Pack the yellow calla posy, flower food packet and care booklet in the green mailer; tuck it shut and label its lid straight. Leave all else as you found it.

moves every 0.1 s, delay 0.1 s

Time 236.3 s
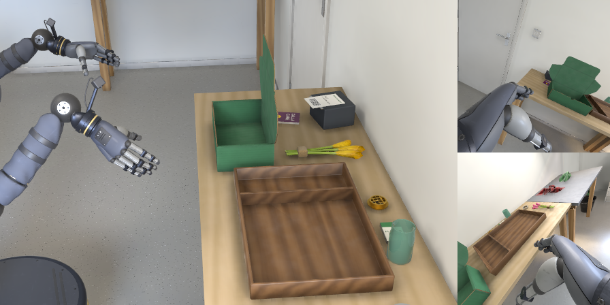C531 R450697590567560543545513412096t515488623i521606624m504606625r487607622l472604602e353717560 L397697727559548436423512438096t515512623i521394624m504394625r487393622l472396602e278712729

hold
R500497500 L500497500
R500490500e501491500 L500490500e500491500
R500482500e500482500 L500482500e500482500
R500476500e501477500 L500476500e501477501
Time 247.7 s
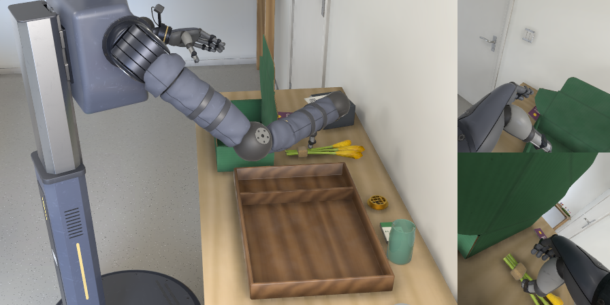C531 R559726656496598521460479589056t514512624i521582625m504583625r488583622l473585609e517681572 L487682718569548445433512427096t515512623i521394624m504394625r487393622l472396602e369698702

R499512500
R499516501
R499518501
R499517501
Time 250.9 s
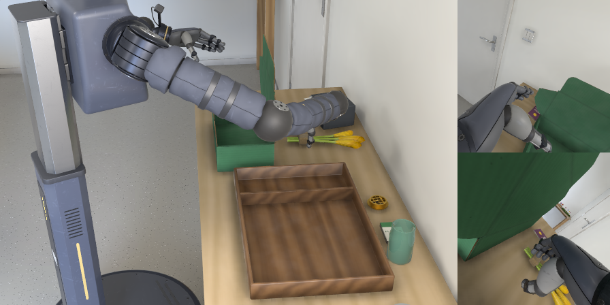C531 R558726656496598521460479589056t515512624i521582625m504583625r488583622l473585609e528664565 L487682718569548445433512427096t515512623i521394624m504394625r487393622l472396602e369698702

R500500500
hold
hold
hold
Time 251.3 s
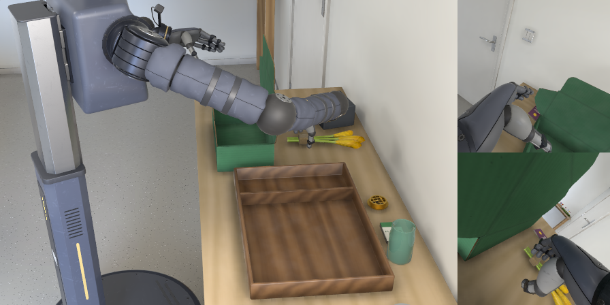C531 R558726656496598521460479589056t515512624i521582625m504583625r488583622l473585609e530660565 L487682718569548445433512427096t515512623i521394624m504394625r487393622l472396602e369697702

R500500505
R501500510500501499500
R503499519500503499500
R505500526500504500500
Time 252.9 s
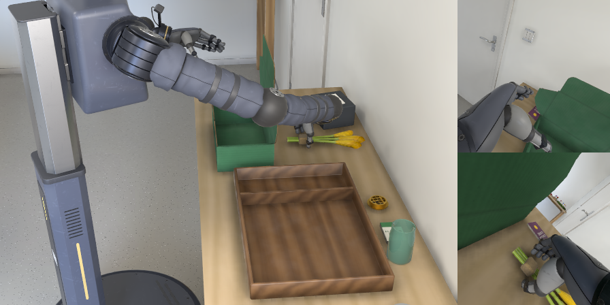C531 R560737675498598521468479593056t515512624i521582625m504583625r488583622l473585609e527666587 L487682718569548445433512427096t515512623i521394624m504394625r487393622l472396602e369698702

R500500500
hold
Rt500504500i500496500m500496500r500496500l500495500
R500501500t500505500i500495500m500495500r500495500l500494500
Ri500495500m500495500r500495500l500494500
Rt500504500i500495500m500495500r500495500l500494500
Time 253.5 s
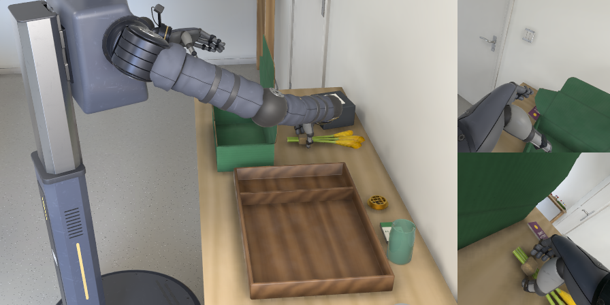C531 R561738675498598521468479593050t515514624i521579626m504579625r488580622l473581609e527666587 L487682718569548445433512427096t515512623i521394624m504394625r487393622l472396602e369698702

R500499500t500504500i500495500m500495500r500495500l500494500
Rt500504500i500495500m500495500r500495500l500494500
R500499500t500504500i500494500m500495500r500495500l500494500
Rt500504500i500494500m500495500r500495500l500495500
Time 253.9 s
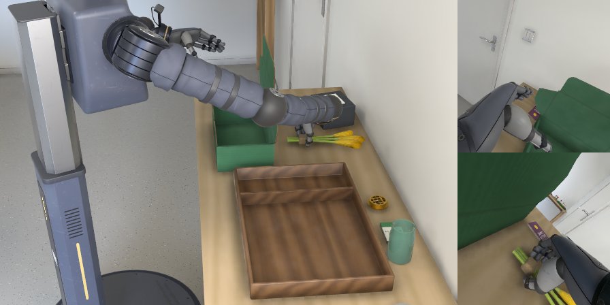C531 R561737675498598521468479593039t515519624i521573626m504573625r488574622l472573609e527666587 L487682718568548445433512427096t515512623i521394624m504394625r487393622l472396602e369698702

Rt500504500i500494500m500495500r500495500l500495500
Rt500499500i500500499m500495500r500495500l500495500
Rm500495500r500495500l500495500
Ri500501500m500495500r500495500l500495500
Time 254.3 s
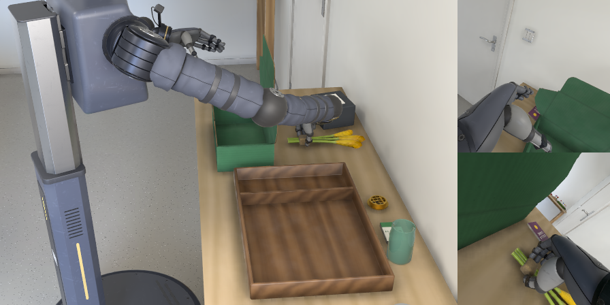C531 R560737675498598521468479593033t515520625i521569626m504567625r488567622l472567609e527666587 L487682718569548445433512427096t515512623i521394624m504394625r487393622l472396602e369698702

Rm500495500r500495500l500495500
Rt501506499m500500499r500498500l500501500
Rt501514498i500495499m500499499
Rt502521496i500491498m500497498r500501500
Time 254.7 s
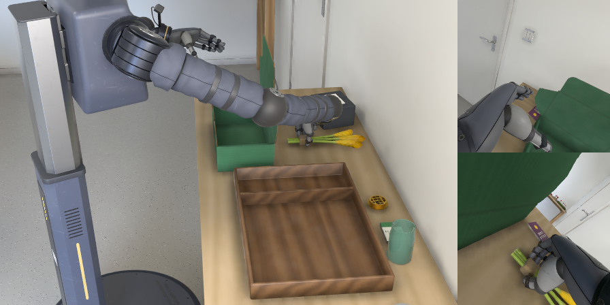C531 R560737675498598521468479593033t515519624i521571626m504564626r488562622l472562609e527666587 L487682718569548445433512427096t515512623i521394624m504394625r487393622l472396602e369698702

R500499500t501520495i500490497m500493497
R500496500t501519495i499488497m500490497r500499500l500499500
R500491500t501519495r500498500l500498500
R500484499
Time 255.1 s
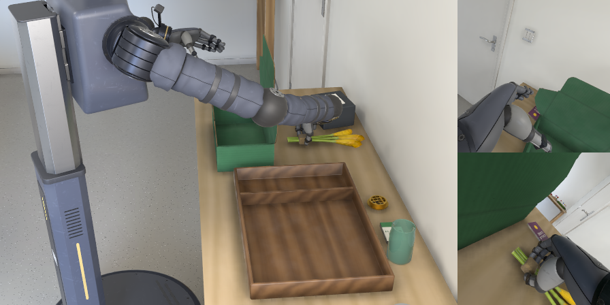C531 R560737675498598521468479593028t515524624i521569625m504565625r488562622l472564609e527666586 L487682718568548445433512427096t515512623i521394624m504394625r487393622l472396602e369698702

R500477497
R500470493
R501466490e510480478
R501465485e510478476
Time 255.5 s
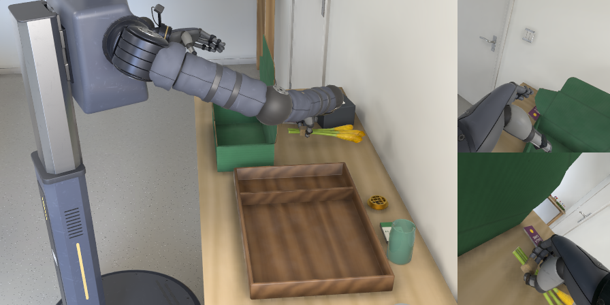C531 R560728674498598521468479593027t515524624i520568625m504564626r488561622l472562609e529662581 L487682718568548445433512427096t515512623i521394624m504394625r487393622l472396602e369698702

R501467483
R501475486
R501483491
R500492495
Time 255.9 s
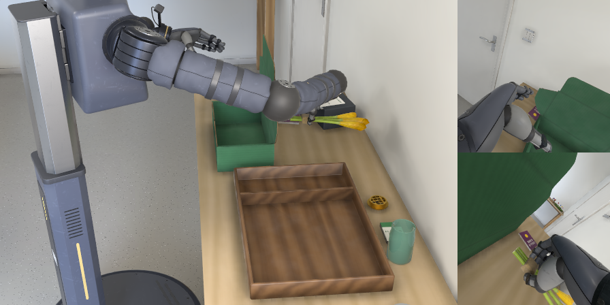C531 R561714668498598522469479593027t515524624i520568625m504564626r488561622l472562609e533654571 L487682718568548445433512427096t515512623i521394624m504394625r487393622l472396602e369697702

hold
hold
hold
R499499492499502500500t500519495i500491498 L498500502504503499500
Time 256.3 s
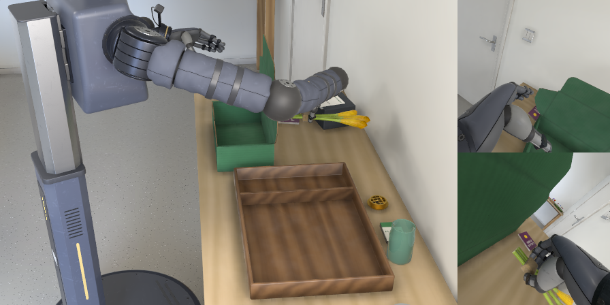C531 R561712666498598521468479593027t515524624i520568625m504564626r488561622l472562609e533653569 L487682718568548445433512427096t515512623i521394624m504394625r487393622l472396602e369697702

R498499481497506501500 L496500505510507499500
R497499466495511502500 L492500510517512498500
R495500454494515502500e495483453 L490500513523516496500
R493500445493517502500e492477448 L488500515527519496500e487475531
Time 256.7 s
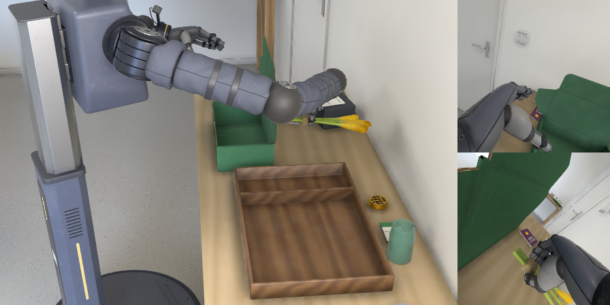C531 R560712659498598517477483596027t514524624i521568625m504564626r488561622l472562609e532651561 L485683720564555446426523436096t515512623i521394624m504394625r487393622l472396602e365693708

R490501443493518502500 L488500515528520496500e493480524
R489502444493518502500 L488501515529521496500e498485519
R487503445492518501500 L488501515529521495500
R483502447491519501500 L487501515530521495500
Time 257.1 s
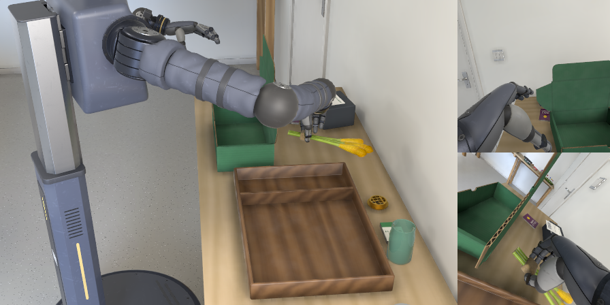C531 R557713635499600508503492600027t514524624i521568625m504564626r488561622l472562609e527641539 L480684727553572455415546474096t515512623i521394624m504394625r487393622l472396602e361684719

R478502450489519501500 L487501515530521495500
R473501455488518503500 L487502515529520496500
R468501460486518505500 L487502515529520496500
R462499469485519506500 L487502514529521496500
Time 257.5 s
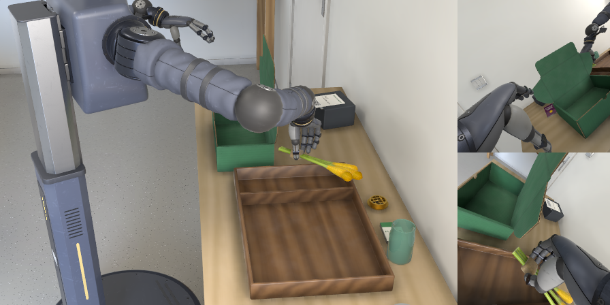C531 R547714612497600493530507595027t514524624i521568625m504564626r488561622l472562609e517635523 L474685734547584473418553522096t515512623i521394624m504394625r487393622l472396602e363680725

R456498479484518507500 L486503514529521496500
R452497494485517508500 L486503515529521496500
R451496508487516508500m501490496 L486503515529520496500
R455495523491515506500e526507533 L487503515529520496500
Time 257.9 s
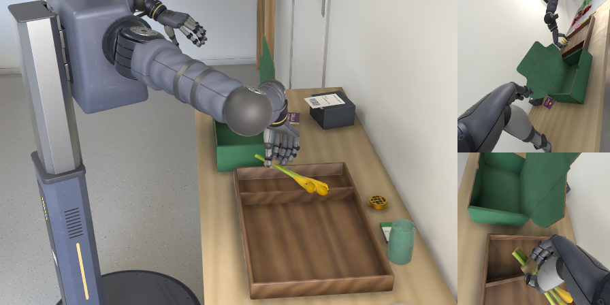C531 R529713602483595475551530580027t514524624i521568625m504564626r488561622l472562609e514634519 L468686741548588496435539565096t515512623i521394624m504394625r487393622l472396602e364677729

R460495535494514503500 L487504515528520496500
R468495546497513500500 L489504513524518497500
R474496552500512497500 L491503510519514497500
R482496556503511493500 L494501506512508498500
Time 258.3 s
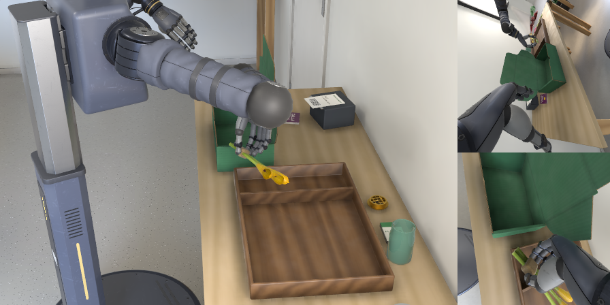C531 R511711616473592471565539565027t514524624i521568625m504564626r488561622l472562609e526639536 L463687747555582516459510591096t515512623i521394624m504394625r487393622l472396602e363674731

R488496558504511491500e519516571 L497501502505503499500
R493497559505510489500e513511573 L499500500
R496498560505509488500 L500500500500500500500
R499499560506509488500
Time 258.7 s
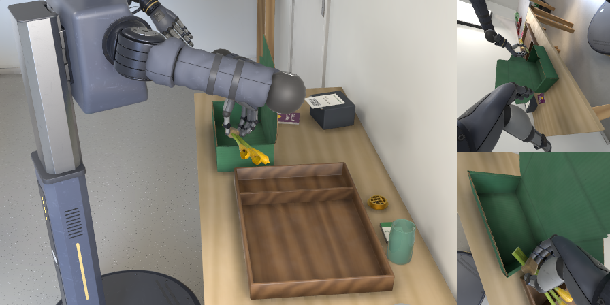C531 R506709640481596480579527555027t514524624i521568625m504564626r488561622l472562609e535645566 L461687749558579520466500594096t515512623i521394624m504394625r487393622l472396602e362673731

R500499560506508487500
R502500559506508486500e488508563
R502501559506507486500t503519495e484505560
R503503557506507487500e480505555
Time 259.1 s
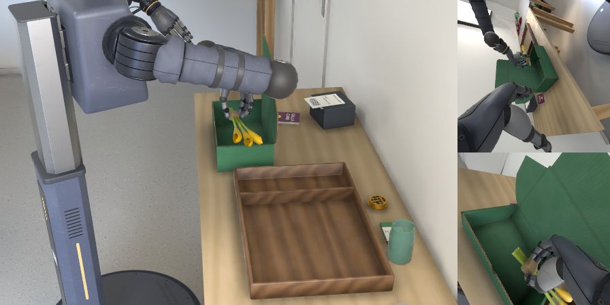C531 R506709663496599488587510548027t514524624i521568625m504564626r488561622l472562609e532650594 L461687749558579521466500594096t515512623i521394624m504394625r487393622l472396602e362673731

R502504552505507489500e478504549
R502503540504505491500
R502502526503503494500
R502501512502501497500
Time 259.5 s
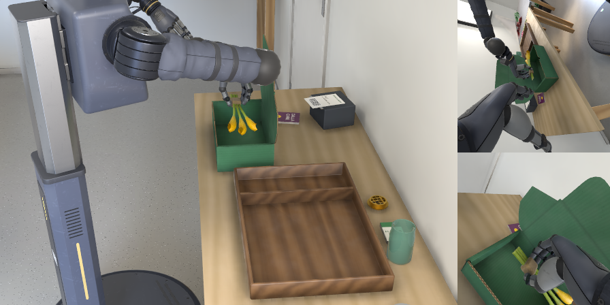C531 R508711689513599495592489537027t515524624i521568625m504564626r488561622l472562609e523652615 L461687749558579520466500594096t515512623i521394624m504394625r487393622l472396602e362673731

hold
hold
hold
R501504499
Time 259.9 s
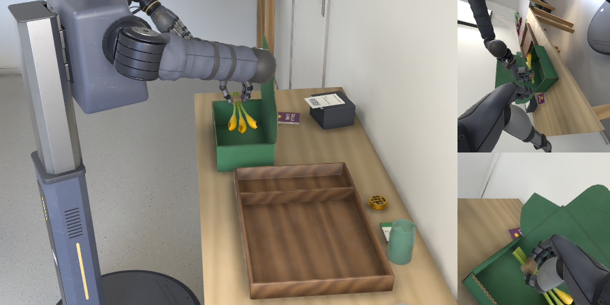C531 R509711692516599497592486536027t515524624i521568625m504564626r488561622l472562609e522652618 L461687749558579521466500594096t515512623i521394624m504394625r487393622l472396602e362673731

R502510499499501500500
R503518499
R504524499498502499500
R505529499
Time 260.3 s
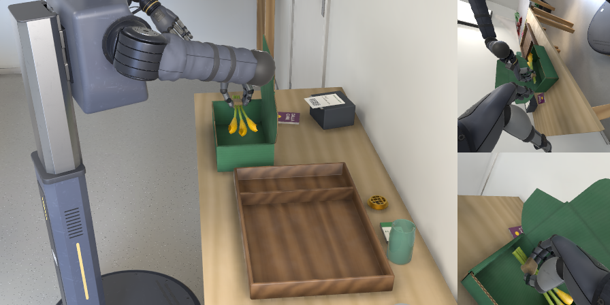C531 R509714692516599496592486536027t515524624i521568625m504564626r488561622l472562609e521654617 L461687749558579520466500594096t515512623i521394624m504394625r487393622l472396602e362673731

R504530500498501499500e490523498
R503528500e488528495
R501526499e488527494
R500522499t500519495i500492498m500490495e490520495
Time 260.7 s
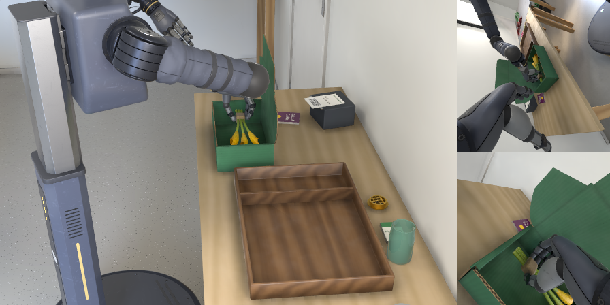C531 R511727692517598493593486534027t515524624i521568625m504564626r488561622l472562609e517664617 L461687749558579520466500594096t515512623i521394624m504394625r487393622l472396602e362673731

R500517499e491516496
R500510500e493512497
R500506500e495510497
hold
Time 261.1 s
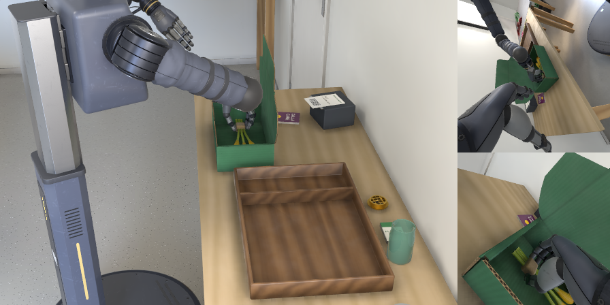C531 R511735691517598493593486534027t514524624i521568625m504563625r488561622l472562609e513671615 L461687749558579520466500594096t515512623i521394624m504394625r487393622l472396602e362673731

hold
hold
hold
R500501500t501515497i500494499m501493497
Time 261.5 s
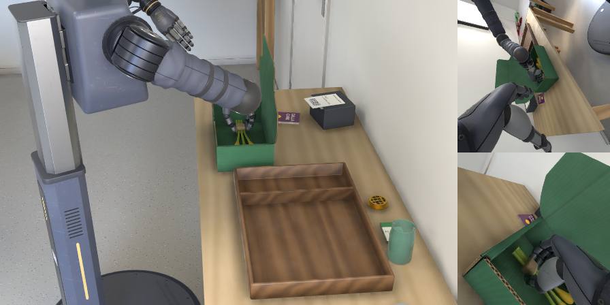C531 R511736691517598493593486534027t514524624i521568625m504563625r488561622l472562609e512672614 L461687749558579520466500594096t515512623i521394624m504394625r487393622l472396602e362673731

Rt500505499i500498500m500497499
R500501500t500499500i500501500m500501500r500501500l500501500
Rt500498500i500502500m500502500r500503500l500503500
R500497499t500497500i500503500m500503500r500504500l500504500
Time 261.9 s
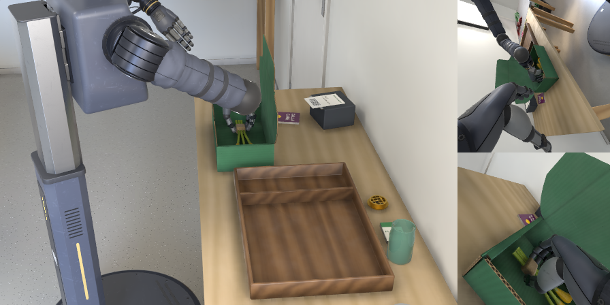C531 R512736692517598493593486534030t514522624i521569625m504565625r488561622l472563609e512672614 L461687749558579520466500594096t515512623i521394624m504394625r487393622l472396602e362673731

R499492499t500497500i500504500m500504500r500505500l500505500
R498483500t500490500i500512500m500514500r500513500l500515501
R496473500t501485500i500518500m500515500r500520500l499521501
R493463499t501488500i500513500m500516500r500516500l500516500
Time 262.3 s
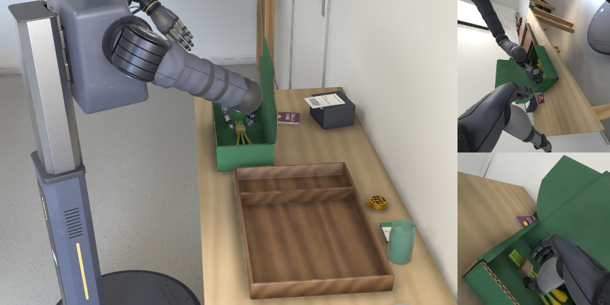C531 R511732691517598493593486534041t514517625i521575625m504571625r488568622l472571610e513671614 L461687749558579520466500594096t515512623i521394624m504394625r487393622l472396602e362673731

R490457498500500501500m500510500r500513500l502507499e509484504
R489456493500500505500l501504499e512483499
R490458486500499510500
R493465474500497516500
